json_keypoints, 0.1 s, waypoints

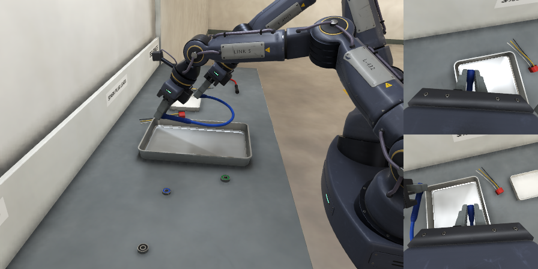R 572 -229 1005, 59 2 -81, 3 -100 0, 15. L 647 -80 984, 50 -5 -87, -11 -99 0, 17. Base. Camera 341 737 1358, 19 -87 -45, -97 -24 4
{"right": {"points": [501.1, -230.6, 1101.9, 571.4, -211.3, 1005.0, 572.2, -246.2, 1004.9]}, "left": {"points": [587.5, -73.9, 1088.2, 645.2, -98.6, 984.2, 649.3, -61.9, 984.4]}, "base": [0.0, 0.0, 0.000]}

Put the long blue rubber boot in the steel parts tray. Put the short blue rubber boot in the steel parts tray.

{"right": {"points": [498.9, -237.3, 1102.1, 569.1, -225.5, 1005.0, 569.6, -245.5, 1005.0]}, "left": {"points": [585.5, -82.4, 1090.2, 644.1, -98.9, 986.3, 646.4, -79.0, 986.3]}}
